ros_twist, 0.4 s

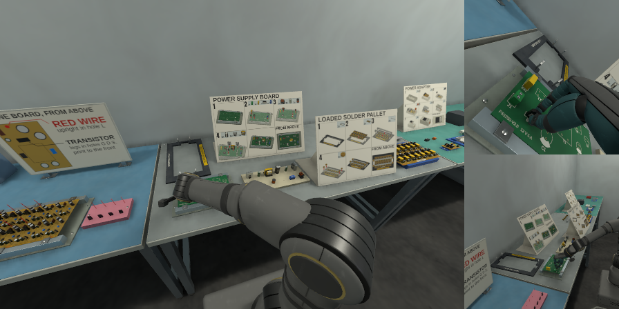R 447 186 43, 10 2 -99, 99 -3 10, 0, tips 13 33 105, 13 47 106, 6 37 54. Base. Camera 23 136 528, 78 -21 -59, -26 -97 0

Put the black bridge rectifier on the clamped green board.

twist: {linear: {x: 0.000, y: -0.001, z: 0.002}, angular: {x: 0.00, y: 0.00, z: 0.00}}
gripper: {position: 0.003}
thumb: {thumb_x: -0.001, thumb_y: -0.016, thumb_z: 0.001}
index: {index_x: -0.003, index_y: 0.015, index_z: 0.001}
middle: {middle_x: 0.000, middle_y: 0.000, middle_z: 0.002}
cmd_vel: {linear: {x: 0.000, y: 0.000}, angular: {z: 0.000}}
